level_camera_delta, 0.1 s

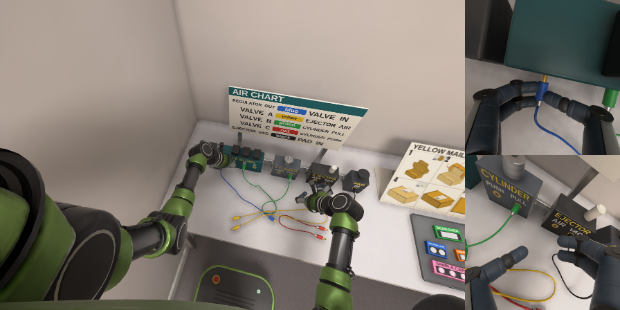R 331 850 367, 17 71 69, 90 -40 19, 40, tips 0 -29 129, 12 28 130, -12 28 131. L -45 924 526, 4 95 31, 99 0 -11, 5, tips 0 9 126, 12 -13 132, -12 -13 130. Base. Camera 964, 0 84 54, 100 0 0

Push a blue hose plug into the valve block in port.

R500500500500500500499t500500500i500499500m500500500 L501500502500500500495t500482487i500519487m500517489 B500500500
